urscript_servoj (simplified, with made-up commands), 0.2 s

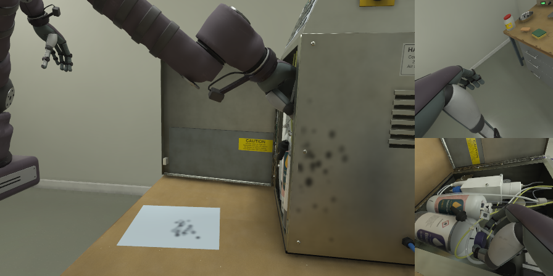R joints -25 -31 -103 103 -118 -8 13, 84 -895 230, -15 -69 -71, 98 -22 1, 10, tips 20 28 138, 15 69 141, 7 36 69, -9 35 60, -23 34 54. L joints -27 18 18 94 129 -63 -121, 482 -78 369, 0 0 -100, -100 0 0, 114, tips 15 24 137, 21 -109 141, 4 -109 141, -13 -110 136, -28 -111 118. Torso joints 520. Camera -512 -779 309, 97 15 -17, 16 -99 2
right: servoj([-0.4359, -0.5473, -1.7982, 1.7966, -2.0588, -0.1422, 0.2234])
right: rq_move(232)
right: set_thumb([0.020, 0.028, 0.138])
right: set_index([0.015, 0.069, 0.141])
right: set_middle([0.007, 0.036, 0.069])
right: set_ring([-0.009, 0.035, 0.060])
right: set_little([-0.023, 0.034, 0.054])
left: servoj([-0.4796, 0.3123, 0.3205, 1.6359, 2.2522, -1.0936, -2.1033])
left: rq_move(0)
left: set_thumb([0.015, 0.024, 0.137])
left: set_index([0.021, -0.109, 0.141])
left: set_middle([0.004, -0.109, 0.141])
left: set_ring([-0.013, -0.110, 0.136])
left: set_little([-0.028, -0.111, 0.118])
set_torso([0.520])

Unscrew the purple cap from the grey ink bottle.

right: servoj([-0.4491, -0.5588, -1.8081, 1.7933, -2.0636, -0.1389, 0.2150])
right: rq_move(201)
right: set_thumb([0.015, 0.012, 0.140])
right: set_index([0.015, 0.071, 0.141])
right: set_middle([0.007, 0.036, 0.078])
right: set_ring([-0.009, 0.032, 0.070])
right: set_little([-0.023, 0.033, 0.060])
left: servoj([-0.4804, 0.3130, 0.3207, 1.6344, 2.2522, -1.0949, -2.1036])
